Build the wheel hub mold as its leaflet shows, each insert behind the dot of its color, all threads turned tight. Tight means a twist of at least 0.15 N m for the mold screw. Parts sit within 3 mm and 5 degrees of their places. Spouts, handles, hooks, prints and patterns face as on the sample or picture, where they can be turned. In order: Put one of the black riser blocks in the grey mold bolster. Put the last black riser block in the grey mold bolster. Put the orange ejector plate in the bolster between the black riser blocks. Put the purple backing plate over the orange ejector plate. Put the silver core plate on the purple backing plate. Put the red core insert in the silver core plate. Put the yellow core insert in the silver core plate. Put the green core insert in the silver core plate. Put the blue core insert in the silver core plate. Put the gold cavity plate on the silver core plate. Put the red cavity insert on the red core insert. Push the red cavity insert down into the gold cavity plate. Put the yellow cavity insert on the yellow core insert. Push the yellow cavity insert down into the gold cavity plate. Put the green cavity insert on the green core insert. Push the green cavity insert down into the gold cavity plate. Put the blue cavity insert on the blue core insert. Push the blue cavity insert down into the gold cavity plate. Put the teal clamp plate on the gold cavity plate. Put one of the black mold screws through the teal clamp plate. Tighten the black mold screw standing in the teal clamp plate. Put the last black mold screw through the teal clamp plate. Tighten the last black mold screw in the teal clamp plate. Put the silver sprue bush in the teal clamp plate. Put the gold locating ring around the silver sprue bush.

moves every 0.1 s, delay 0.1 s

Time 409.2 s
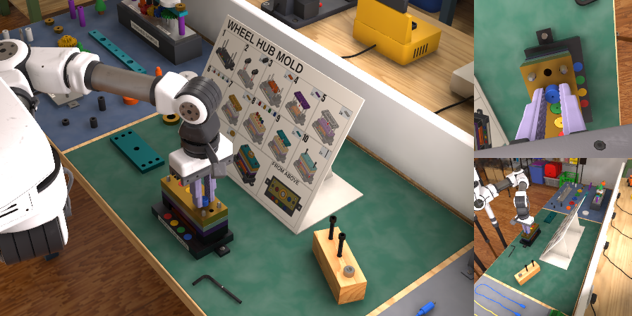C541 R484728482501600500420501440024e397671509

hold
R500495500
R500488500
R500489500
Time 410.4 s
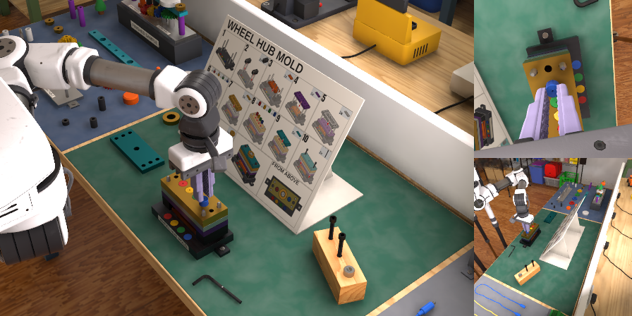C541 R484724482501600500420501440004e397669509

hold
R500502500
R500504500
R500506500
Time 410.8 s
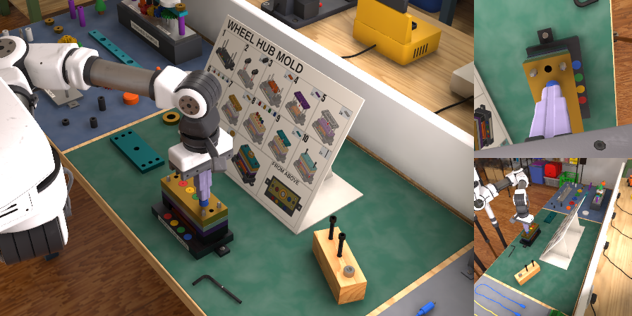C541 R484725482501600500420501440000e397669509

R500507500
R500508500
R500510500
R500511500
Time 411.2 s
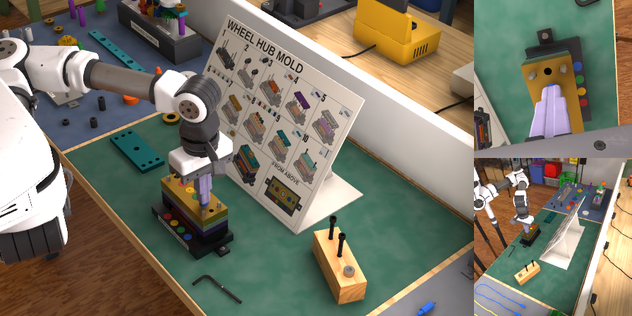C541 R484727482502600500420502440000e397670509

R500509500
R500507500
hold
hold
R500499500
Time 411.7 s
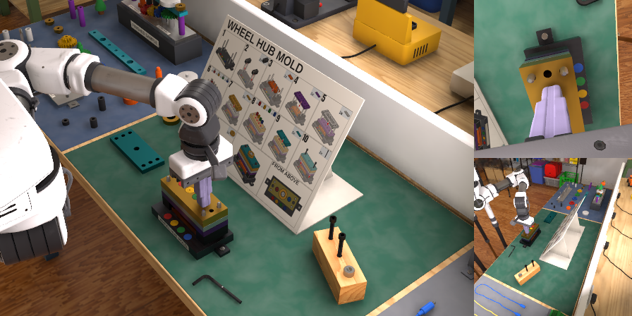C541 R484729482501600501420502440000e397671509

R500490500499500500540
R499474502500500501540
R495464506500501501540
R486473521500501500540
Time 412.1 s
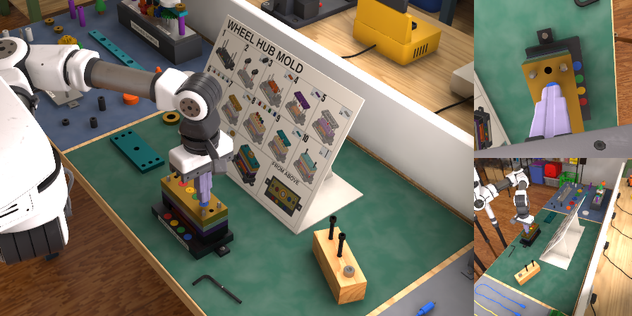C541 R484724482501600500420501440000e397669509

R476489538499500500540
R470498547499500500540
R469500548500500500538
R470501547
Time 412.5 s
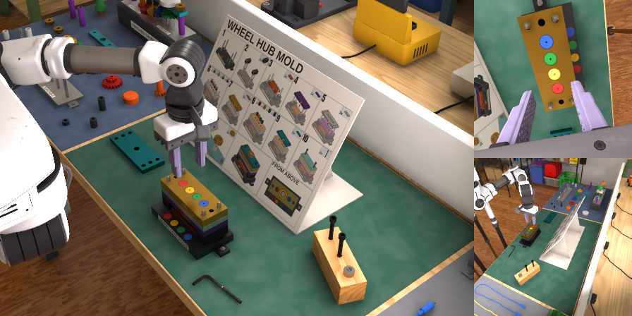C541 R476717496501600499420500440051e385668504

R470503547
R470506547
R470510547
R471515545
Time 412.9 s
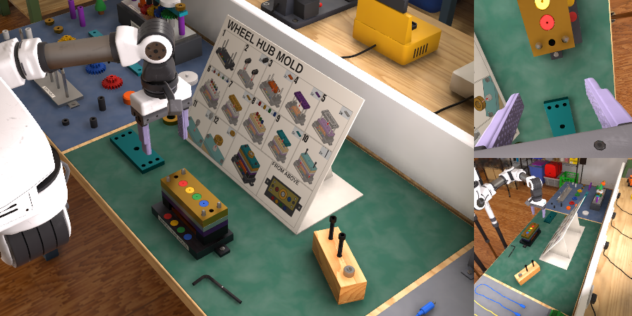C541 R463718516501600500420500440074e374672499

R472520544
R473523543
R475526542
R478528537
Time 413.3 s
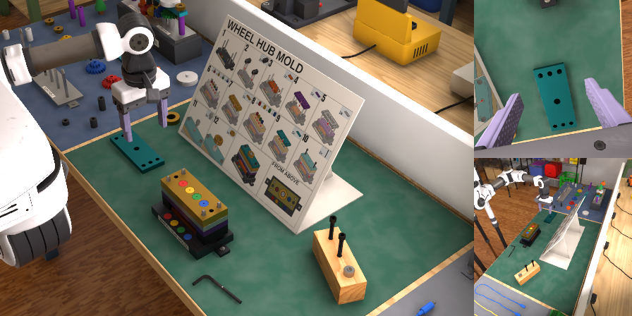C541 R450726535500600500420500440074e369677496

R482528529
R490524517
R497517508501500500500
R500510502
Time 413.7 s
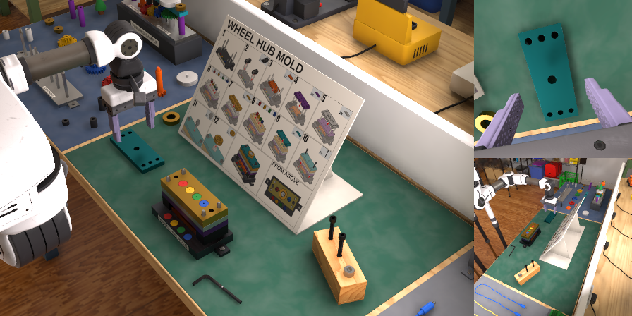C541 R443737548500600500420500440074e368682496

hold
R500500499501500500500
hold
hold
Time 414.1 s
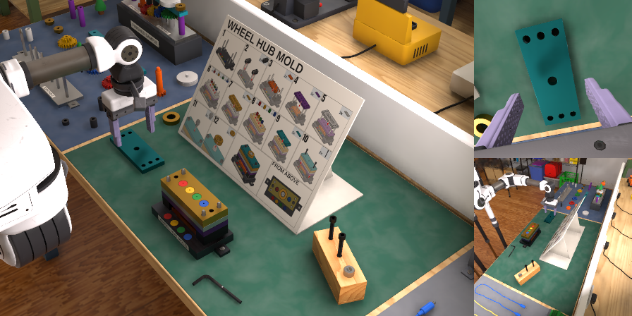C541 R443739548500600501420501440074e368684495

R500504500
R500510500
R500517499e501513500
R501521499
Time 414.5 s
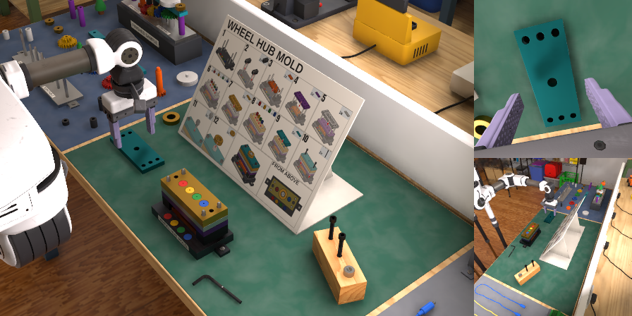C541 R443741548500600501420501440074e368684495

R501519500
R500513500
R500507500
hold
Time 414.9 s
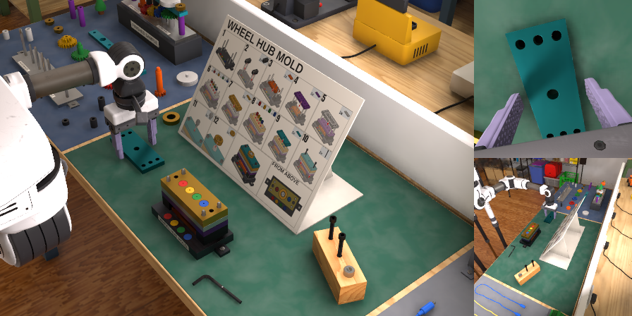C541 R443749548500600501420501440074e368689495

R500500500
R500499500500500500460
R500499500500500500460
R500500500500500500460
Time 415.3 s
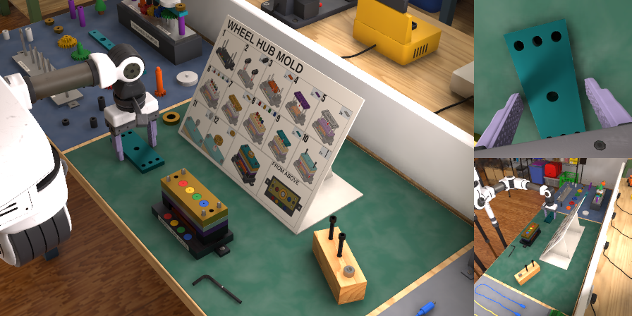C541 R443749548500600501420501440074e368689495

R500500500500500500460
R500500500500500500490
R500500500500500500490
R500500500500500500490
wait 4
R500494500
R500485499
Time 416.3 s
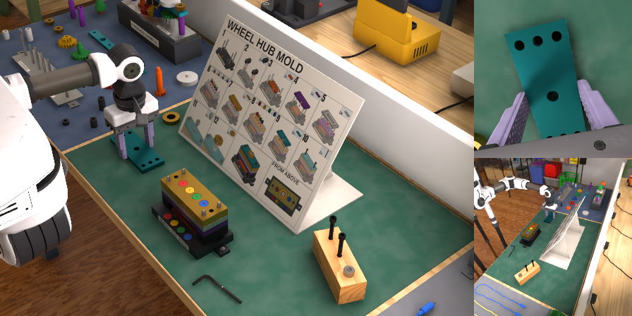C541 R443749548500600501420501440058e368689495

R503471495
R507461488
R514458477
R520461467
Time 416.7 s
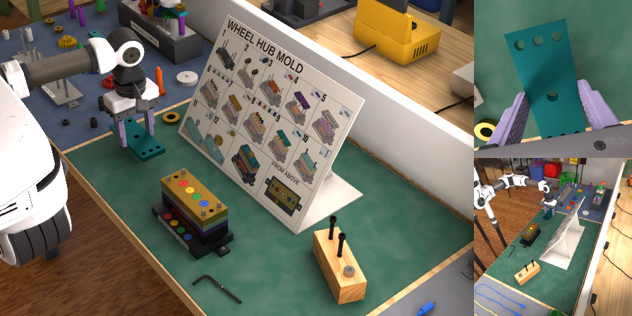C541 R445736544500600501420501440058e368684495

R523465462
R525469459499500501500
R526474457
R528479455
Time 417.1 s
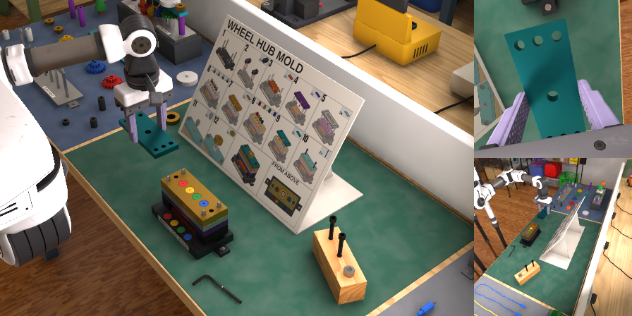C541 R455722528500600501420500440058e370676496

R529487453
R530493452
R531496452e524495513
R530498453e527497514
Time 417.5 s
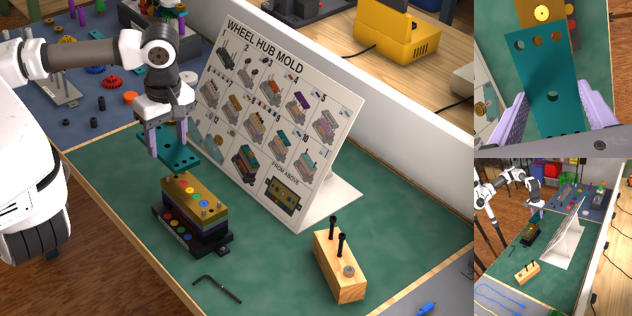C541 R467717508500600501420500440058e376671500

R528503456
R524507462
R515511476500500499500
R506512490
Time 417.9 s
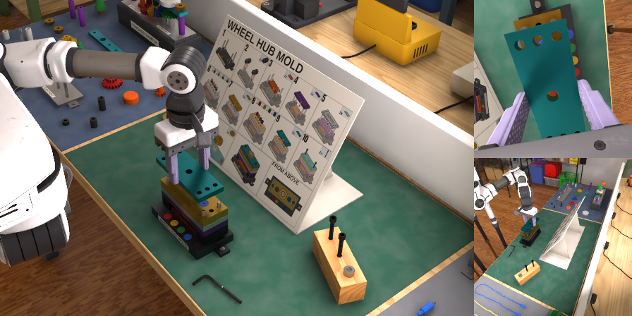C541 R478719490500600500420500440058e388669506

R502508498
hold
R500500501
hold
hold
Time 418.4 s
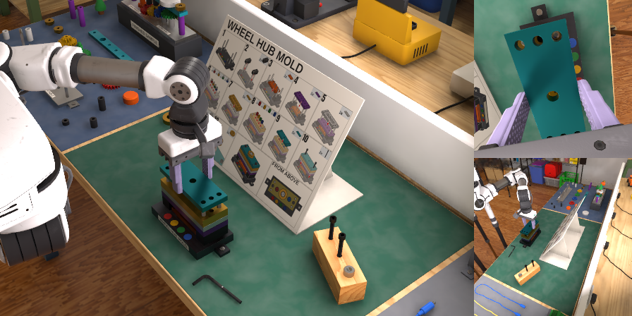C541 R479723489501600500420501440058e390670507

hold
R500500500500500499500
R500502499
R500503499500500499500
R500504500
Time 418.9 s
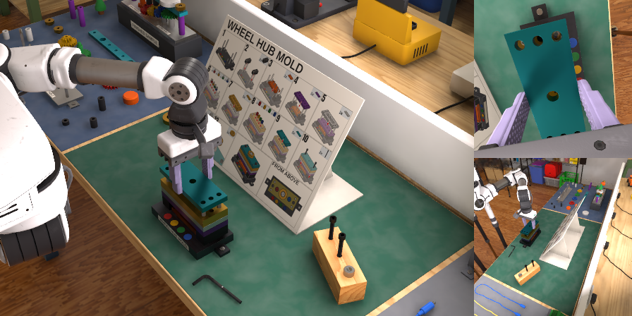C541 R479723489501600500420501440058e389671506

R500504500500500499500
R500505500
R500505500
R500505500
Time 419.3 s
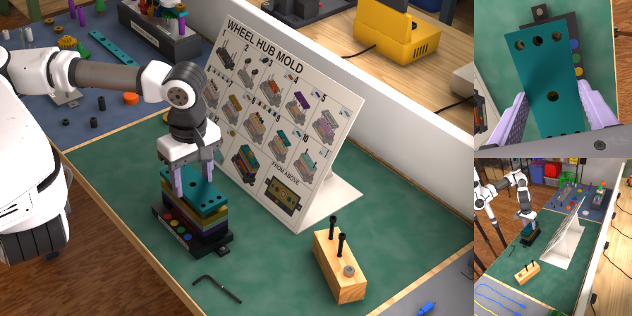C541 R479725489502600500420502440058e389672506

R500504500
R500503500
hold
hold
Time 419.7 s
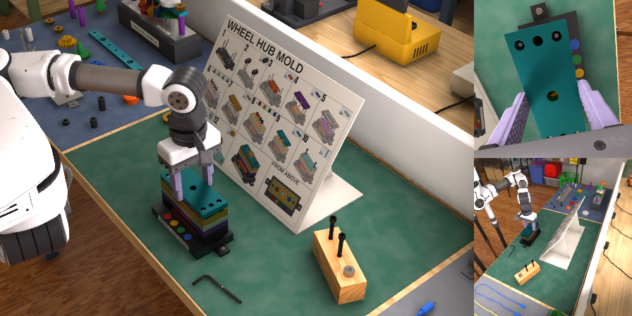C541 R479727489502600500420502440058e389673506

hold
R500500500500500500513
hold
hold
hold
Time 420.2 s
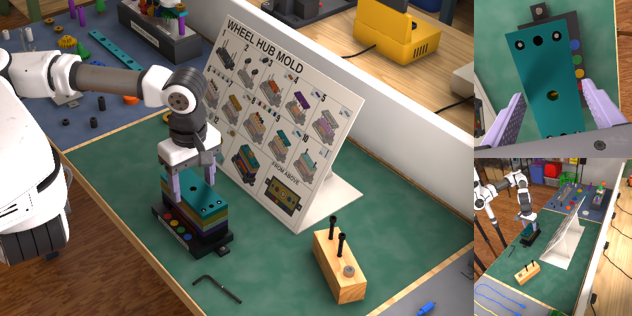C541 R479728489502600500420502440071e389673506

R500497499
R499491499
R500479500500500501460
R502466500499500501500
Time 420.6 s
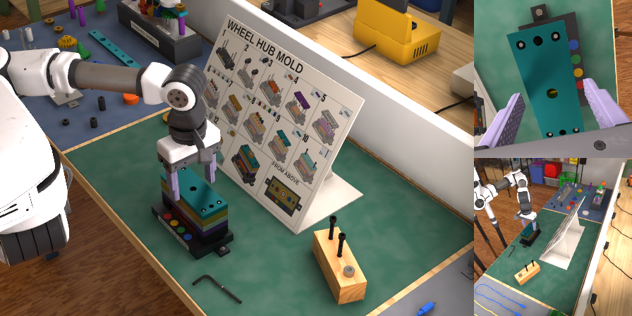C541 R479725489502600500420502440071e389673506

R514467495499500501500
R533481489
R548493485500500501500
R553499483
